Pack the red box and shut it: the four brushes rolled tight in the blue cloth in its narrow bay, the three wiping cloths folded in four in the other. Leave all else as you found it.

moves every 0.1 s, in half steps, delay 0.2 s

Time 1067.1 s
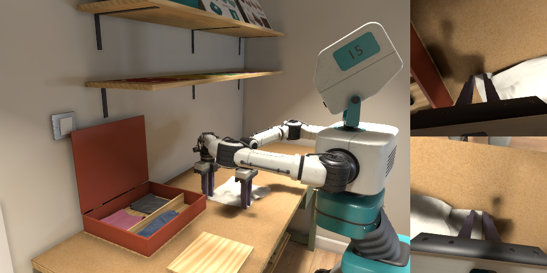C515 R541650531500600500447500415026e599579580 L502650554499600500567500574027e519576481

R503504507500500500496 L504502505500500500496
R503504507500500500496 L504504505
R503504507498500499496 L504504505500500500496
R504506505498500499496 L504504505
R504506505500500500496 L506506506500500500496
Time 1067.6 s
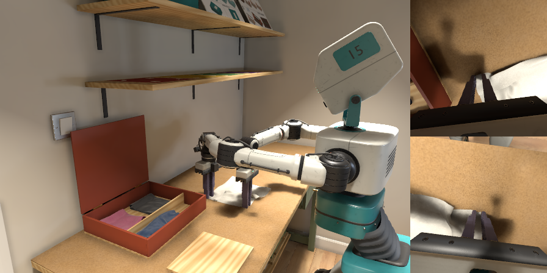C515 R542650532499600500447499415016e600579581 L503650555499600500567500574019e520576482

R503506507501500498497
R503504507501500498497 L504506505500500500496
R502506504
R502506501500500500497
L502506501
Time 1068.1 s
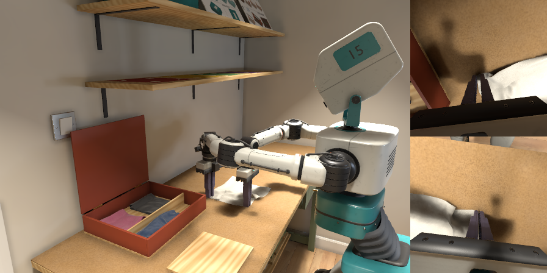C515 R543650533500600500447500415004e600579582 L504650556499600500567501574011e520576483

R500504500 L502504501501500498497
hold
hold
R502504501498500499505
L499506502500500500497
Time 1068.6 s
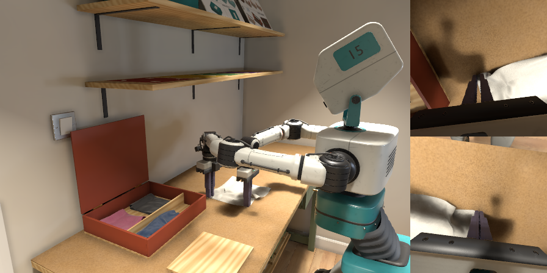C515 R543650533499600500447500415001e601579582 L504650556499600500567500574009e520576482

L499506502500500500505
L499508502500500500505
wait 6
L500502500
L500504500
L497506501
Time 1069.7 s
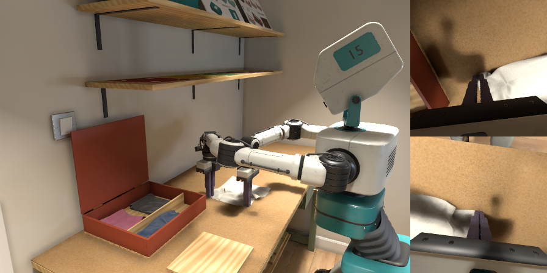C515 R543650533499600500447499415002e601579582 L504649556499600500567500574008e520576482

L497506501500500500505
hold
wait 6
R500500500
R503496499
R504494498
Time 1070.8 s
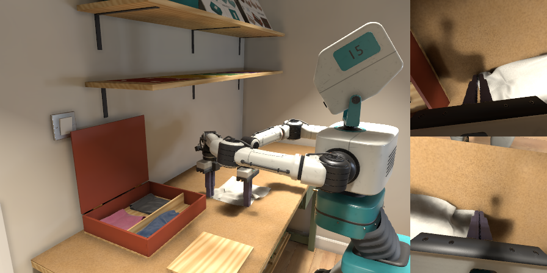C515 R543650533499600500447499415002e601579582 L504649556500600501567500574006e520576482

R507496497
R509498496
R509500496
R509500494
R510500492 L496506500499500502505
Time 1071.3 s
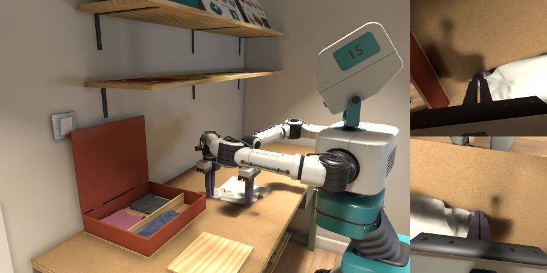C515 R545649533499600500447499415002e601579583 L504649556500600500567500574006e520576482

R511500493
R513500491
R514500490
R500500500500500500500 L500500500500500500505
R496502502499500497500
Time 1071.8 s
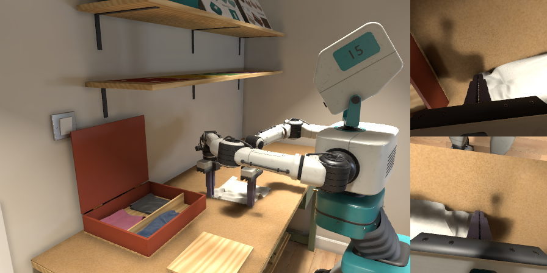C515 R547648532498600500447499415002e602578584 L505649556500600500568500574002e520576483

L496502500502500501505
L496502500
hold
hold
R502502497498500499510 L496502500499500502518
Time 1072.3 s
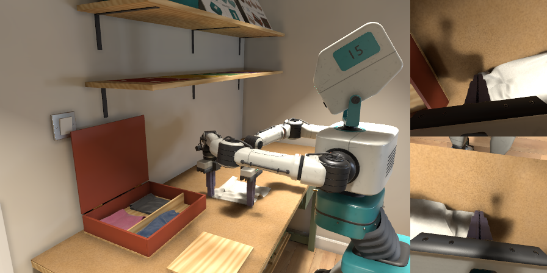C515 R546649532499600500447500415002e601578583 L505649556501600501568499573002e520576482

R496500495 L493500493499498502500
R489496491499500497523 L489496484499498502523
R488486485 L485480479499498502500
R489474484499500497522 L487464483499498502526
R493464489500498500500 L494458487500490500500
R500462496500492500504 L498462489500482500504
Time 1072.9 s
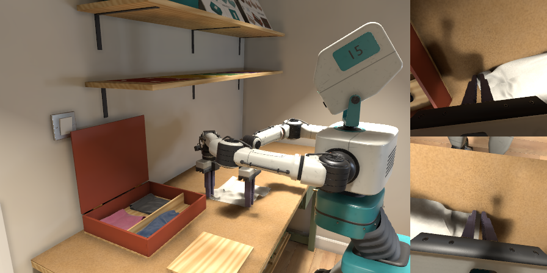C515 R545647530500600500447500415025e600578581 L503647553500600500567500574020e519575480

R510462504500486500500 L501462491500474500500
R518464513500482500503 L505466492500470500500
R520466520500480500500 L507470488500468500500e499476487
R519470522500478500500 L512474489500466500500
R521480527500474500500 L516484489500466500500
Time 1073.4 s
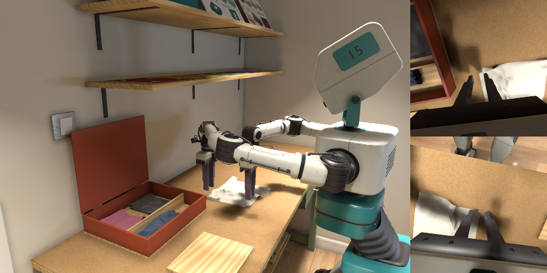C515 R546637530501600500455500411034e600573581 L503636550500600500552500585032e518570477

R524490534500470500500 L524492489498468499503
R524496537500470500500 L526496488498468499500
R525496535501470498500 L526496488500468500500
R525496535501470498500e526496530 L525494487500466500500
R524496534499470497500e525494528 L525494487500466500500
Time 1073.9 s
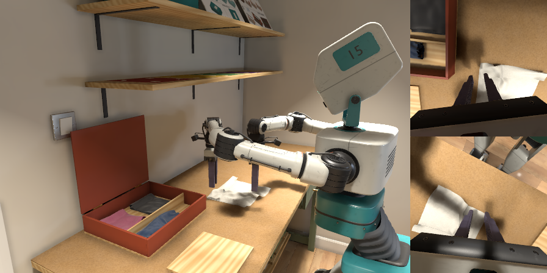C515 R552632538500600500479499402034e606572589 L508632547500600499523501597032e518566473

R524496537498470499500 L526496488498468499500
R524496537500470500500 L526498488498468499500
R522496536500470500500 L526496488500468500500e499490490
R524498534501470498500 L529498488500468500500e500486486
R522500533501470498500 L531500484500466500500
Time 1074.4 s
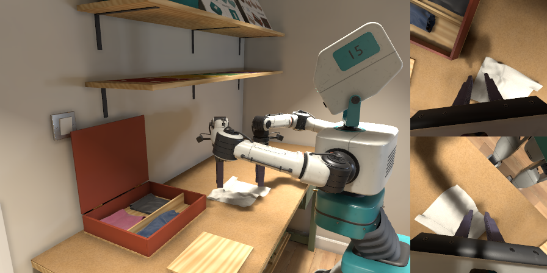C515 R559631547500600499508499400034e614572598 L515631544500600499492501600035e517564469

R520502532500470500500 L534502484498466499500
R520502532500470500500 L536502485499468497500
R522502533501470498500 L535502486501468498500
R520502532501470498500 L533502485500466500500
R520504532500470500500 L534502484498466499500
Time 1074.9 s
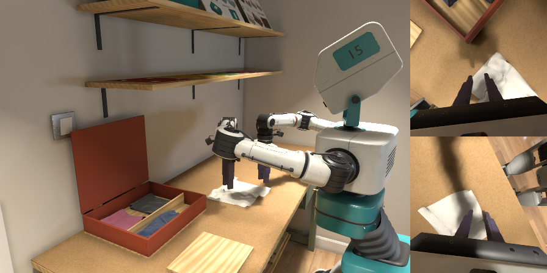C515 R564631556500600500536499407034e621573604 L524631540500600499461501592035e516562465

R520504532500470500500 L536502485498468499500
R520504532500468500500 L536504485500468500500e503486492
R520508529500468500500 L536510485500468500500
R518514528500470500500 L536514485498468499500
R516522524500470500500 L534520484498466499500
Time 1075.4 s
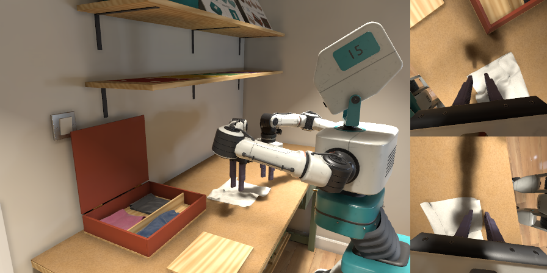C515 R570632565501600500562499421034e629575610 L533632535500600500435500576035e516560463

R513524520501472498500 L534524484501468498500
R509520515503476499500 L529522485501474498500
R507516511500484500500 L521516490500482500500
R505508508500492500500 L510508495
L504502500498498499500
